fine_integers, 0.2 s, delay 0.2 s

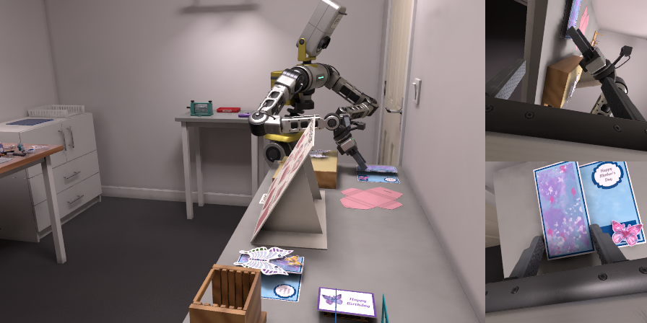R 421 -370 36, 58 18 -80, 29 -96 0, 67. L 305 -179 91, 39 -86 -34, 9 -33 94, 110. Base. Camera 757 -1913 488, -48 83 -28, 87 49 -2
42117,-37009,3576,-28606,-4263,-9623,6712,30499,-17924,9078,18987,3596,3227,10953,0,0,0

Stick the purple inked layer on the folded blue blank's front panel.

42173,-37003,4176,-28604,-4265,-9639,7270,30492,-17928,9080,18993,3608,3226,10953,8,-8,-2
